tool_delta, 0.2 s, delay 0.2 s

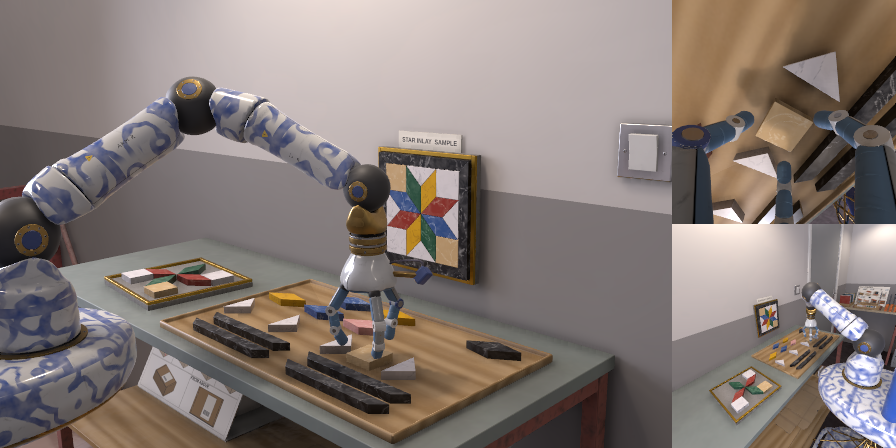R 44 446 1127, 0 100 0, -74 0 -67, 74, tips 0 -45 146, 39 22 147, -39 23 146. Base. Camera 491, -1 22 98, 100 2 0

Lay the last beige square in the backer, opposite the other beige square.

R499501522500500500501t500500500i500500500m500500500 B500500500
